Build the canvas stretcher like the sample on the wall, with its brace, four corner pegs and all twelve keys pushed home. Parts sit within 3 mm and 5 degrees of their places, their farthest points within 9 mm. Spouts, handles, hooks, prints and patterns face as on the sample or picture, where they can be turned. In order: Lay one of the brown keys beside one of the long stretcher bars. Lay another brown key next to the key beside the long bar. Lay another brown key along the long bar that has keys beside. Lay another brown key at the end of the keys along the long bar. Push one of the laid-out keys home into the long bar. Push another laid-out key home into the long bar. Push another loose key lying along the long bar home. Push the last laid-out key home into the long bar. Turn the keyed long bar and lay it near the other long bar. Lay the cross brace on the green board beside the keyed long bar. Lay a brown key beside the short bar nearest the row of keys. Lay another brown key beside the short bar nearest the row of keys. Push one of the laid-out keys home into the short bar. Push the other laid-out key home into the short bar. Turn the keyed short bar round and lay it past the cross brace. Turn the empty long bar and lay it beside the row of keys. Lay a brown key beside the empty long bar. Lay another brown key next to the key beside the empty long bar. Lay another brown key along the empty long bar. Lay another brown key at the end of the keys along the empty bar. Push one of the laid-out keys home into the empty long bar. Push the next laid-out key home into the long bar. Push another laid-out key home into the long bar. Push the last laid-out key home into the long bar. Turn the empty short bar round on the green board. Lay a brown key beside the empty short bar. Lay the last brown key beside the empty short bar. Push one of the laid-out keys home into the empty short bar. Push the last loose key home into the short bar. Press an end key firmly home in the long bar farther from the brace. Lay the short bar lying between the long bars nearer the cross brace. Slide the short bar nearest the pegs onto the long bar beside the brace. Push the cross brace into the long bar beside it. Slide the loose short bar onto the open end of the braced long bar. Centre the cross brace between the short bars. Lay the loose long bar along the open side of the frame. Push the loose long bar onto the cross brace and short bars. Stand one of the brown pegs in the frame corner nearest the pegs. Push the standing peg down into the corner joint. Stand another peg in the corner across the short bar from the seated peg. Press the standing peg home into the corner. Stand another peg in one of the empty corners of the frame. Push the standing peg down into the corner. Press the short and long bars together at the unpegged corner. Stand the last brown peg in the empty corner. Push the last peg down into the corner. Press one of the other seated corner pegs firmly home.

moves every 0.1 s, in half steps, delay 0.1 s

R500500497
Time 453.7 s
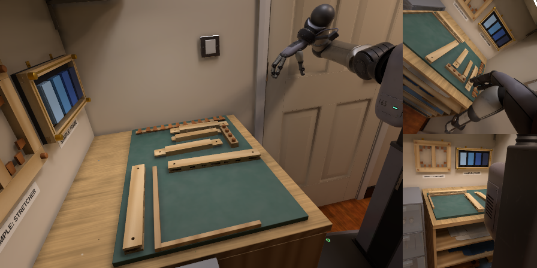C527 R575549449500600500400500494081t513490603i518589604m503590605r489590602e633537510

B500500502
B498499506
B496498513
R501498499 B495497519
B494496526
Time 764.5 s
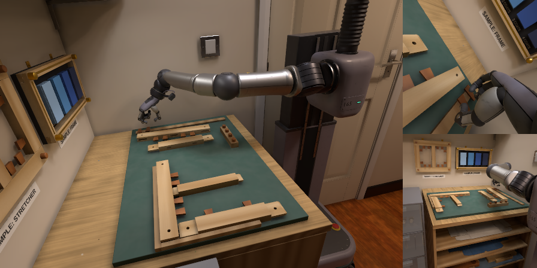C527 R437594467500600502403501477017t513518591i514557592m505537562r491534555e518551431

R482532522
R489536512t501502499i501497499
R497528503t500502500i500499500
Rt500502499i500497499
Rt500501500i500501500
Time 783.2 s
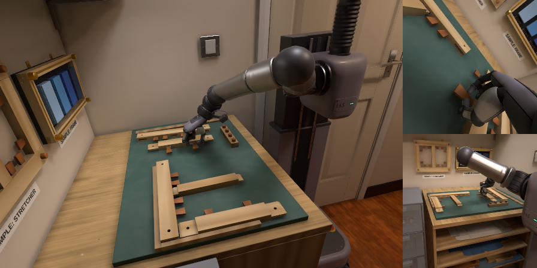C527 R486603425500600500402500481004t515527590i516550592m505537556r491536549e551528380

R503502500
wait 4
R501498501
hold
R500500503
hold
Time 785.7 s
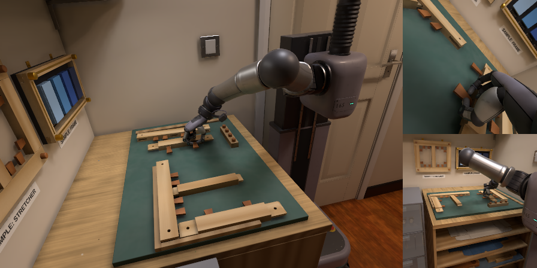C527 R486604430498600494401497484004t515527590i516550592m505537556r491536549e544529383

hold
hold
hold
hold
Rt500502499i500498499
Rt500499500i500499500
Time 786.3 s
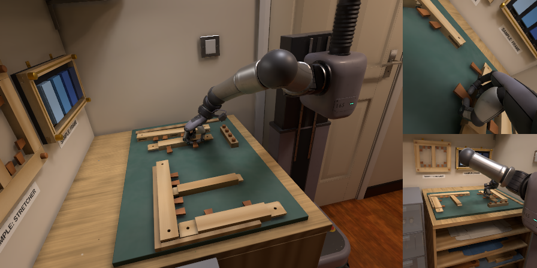C527 R486604431498600494401497484004t515527590i516550592m505537556r491536549e544529384

Rt500498500i500502500
Rt500497500i500503500
Rt499493501i499508500m500500501r500499501
Ri499507500m500500504r500499503
Rt500496500m500500505r500499504
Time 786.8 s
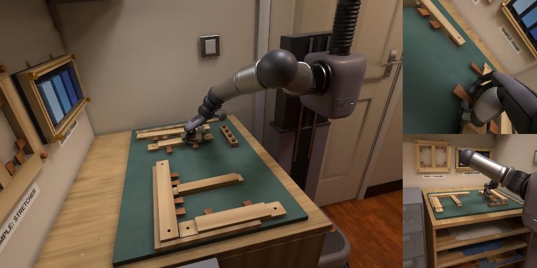C527 R486604431498600494401497484013t514521591i515557592m505536557r492535551e544529384

Rt500499500i499502500m500500504r500499504
R501494501m500500503
R501486501r500500502
R503474500
R503466500r500500501
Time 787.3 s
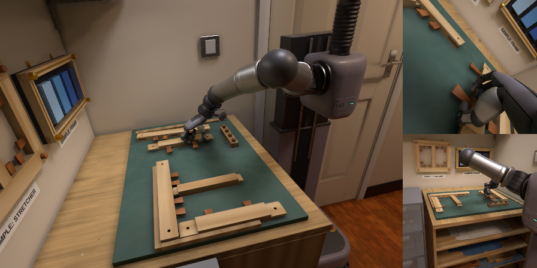C527 R486602431498600494401497484015t514520591i514559592m505536562r492534555e544528383

R501462499
R501462499
R501468499
hold
hold
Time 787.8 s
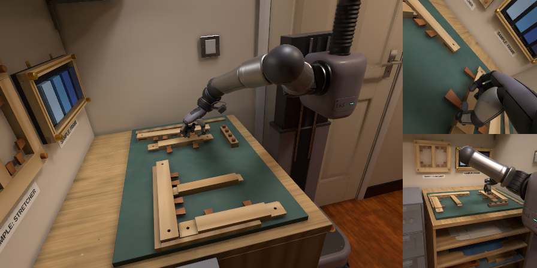C527 R486596431498600494401497484015t514520591i514559592m505536562r492534555e547527383

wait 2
Ri500501500
Rt500496504i499507503m500501504r500500501
Rt500482511i499523506m499510521r500499511
Rt500466509i502540502m498539534r498520535
Rt499457496i504539496m498566525r497553539
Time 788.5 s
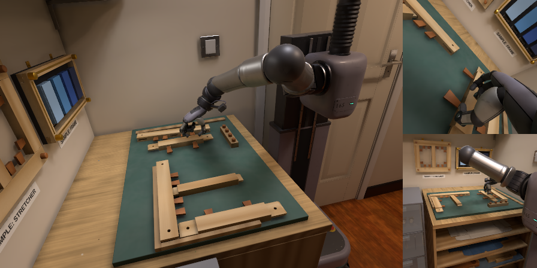C527 R486596431498600494401497484035t514509599i513574597m504541576r492533563e547526383

Rt497466488i503525493m499563506r497576517
Rt498481488i503513494m500539493r500559497
Rt500493493
Rr501509495
R501498501500502500500t501503502i500496503m500496504r500496504
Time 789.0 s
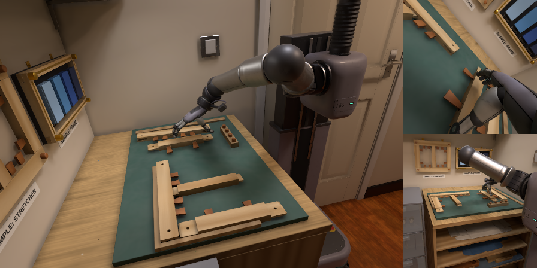C527 R486596431498600494401497484081t512469590i518610590m503610591r489609589e547526383

R501498501500516500500t500510508i500488509m500488509r500488509
R503498503500534500500t500511509i500488509m500488509r500487509
R503496503503556500500t500509507i500489508m500488508r500491506
R504496504504574499500t500506503i500495503m500495503r500495503
R504496504504588499500t500504502i500495503m500496503r500496502
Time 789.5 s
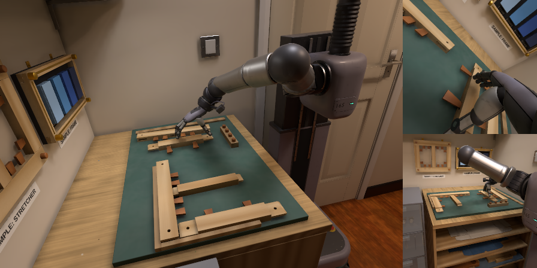C527 R486596432498600495400498504081t513480599i518596600m504596602r489597598e553526380

R503498506504594499500t500504502i500499501m500499500e553488484
R500496503503594500500t500499499i500496502m500497501
R497494503504590502500t500495497i500499500m500499500
R496494501504590502500t500501500i500499500m500501500
R498496504504594502500t500504502i500498501m499500500e508618461
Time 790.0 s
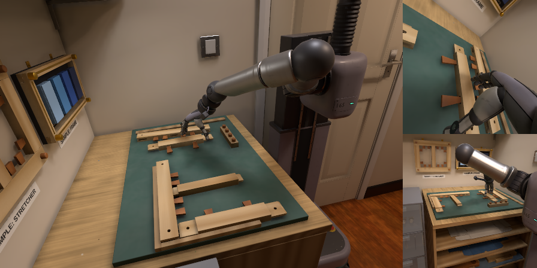C527 R486596432499600498418500558081t513482599i518592602m504593603r489594600e561525377

R501498507506594500500t500506502i500497501m500499500
R504500510506592500500t500497499i500501500m500499500
R502504511506574500500t500499500
R502514511504552502500t500501501m500501500
R502516509501530501500
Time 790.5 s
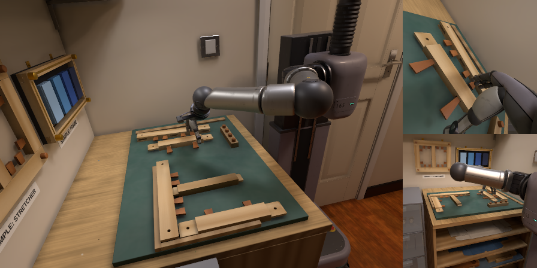C527 R486596433499600503470497595081t513483600i518593602m503593603r489594600e559547372

hold
hold
hold
hold
R500508503
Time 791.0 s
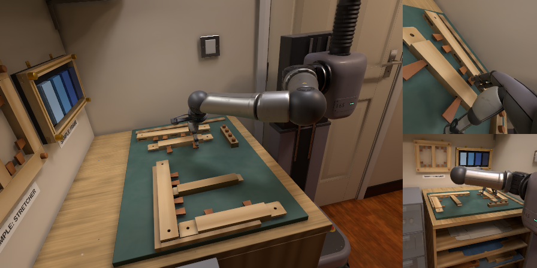C527 R486598434499600503479497598081t513486601i518593602m503594603r489594600e558549372

R500518503
R500526503
R501526501t500503501i500494502m500496502r500497502
R501520501t500511503i500487503m500488502r500489502
R501512501m500488502r500489502
